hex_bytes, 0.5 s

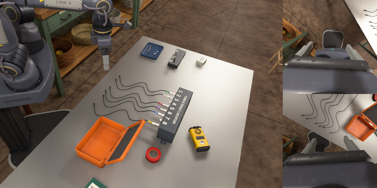R -105 515 688, 1 100 0, 21 0 -98, 90. L -275 474 1074, 0 100 0, 28 0 -96, 110. Camera 1627, 5 71 70, 100 -7 0

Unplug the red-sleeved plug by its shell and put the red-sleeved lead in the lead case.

CFB953AFD7AB8CFB6DD1F8027FF8018008007FD000
